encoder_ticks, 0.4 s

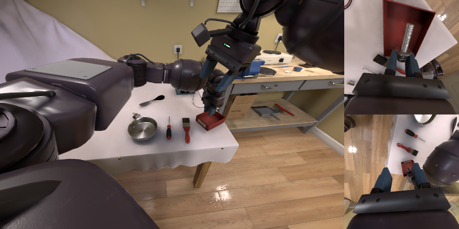R joints 120 29 -59 93 -81 90 -72, 582 152 339, -6 27 -96, 29 93 24, 52. L joints 97 57 -72 84 -94 81 29, 766 195 91, 1 -1 -100, -34 -94 1, 22. Torso joints 128. Camera 272 53 473, 59 47 -65, 63 -78 0
3409,2381,1379,3110,1126,3076,1231,52,3149,2697,1223,3000,973,2968,2373,22,128

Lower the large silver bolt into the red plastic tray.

3409,2381,1379,3110,1126,3076,1231,52,3122,2683,1214,2986,952,2938,2369,0,128
